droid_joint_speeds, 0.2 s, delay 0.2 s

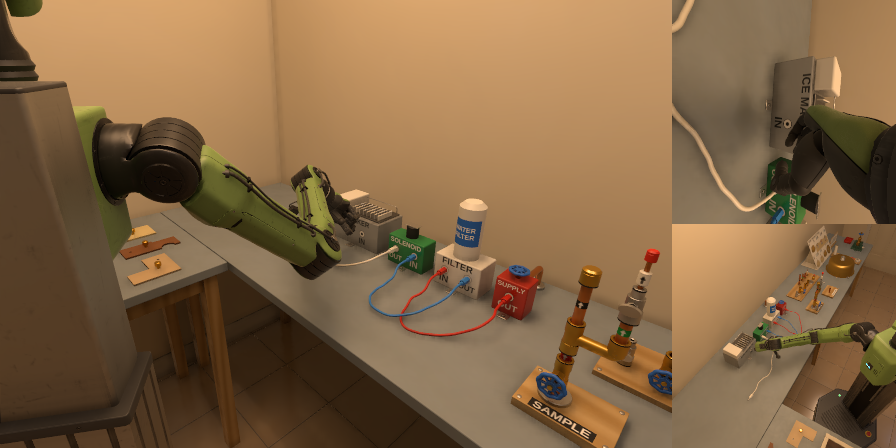R joints 18 42 91 -91 -4, 472 -551 89, -40 -57 -72, 91 -36 -21, 15, tips 17 26 107, 17 68 108, 7 44 74, -10 40 66. Torso joints 662. Base. Camera -531 -313 567, 90 -17 -40, -18 -98 0

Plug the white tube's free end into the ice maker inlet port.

[0.03, -0.12, 0.01, 0.10, 0.66, 0.84, 0.000, 0.000, 0.000, 0.000, 0.000, 0.000, 0.000, 0.000, 0.000, 0.000, 0.000, 0.000, 0.000, 0.000, 0.000, 0.00]
